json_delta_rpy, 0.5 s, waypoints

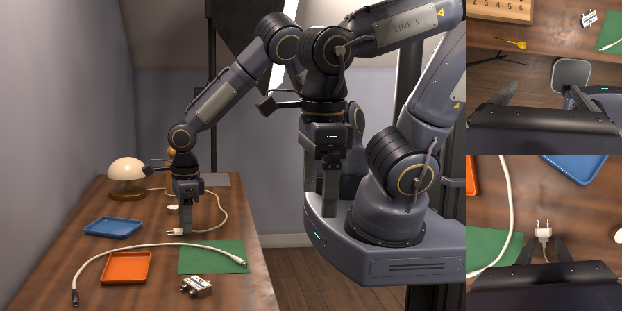R 473 -74 26, 1 0 -100, 19 -98 0, 43. L 261 361 239, 0 0 -100, 0 -100 0, 110. Base. Camera 461 1093 490, -9 -97 -24, -100 9 0

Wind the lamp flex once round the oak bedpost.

{"right": {"position": {"x": -14.8, "y": -0.1, "z": 91.6}, "rotation": {"roll": 0.0, "pitch": 0.1, "yaw": 8.0}}, "left": {"position": {"x": -0.3, "y": 0.2, "z": 0.3}, "rotation": {"roll": 0.1, "pitch": 0.0, "yaw": 0.0}}, "base": {"forward": 0.2, "left": 0.2, "turn_left": 0.0}}
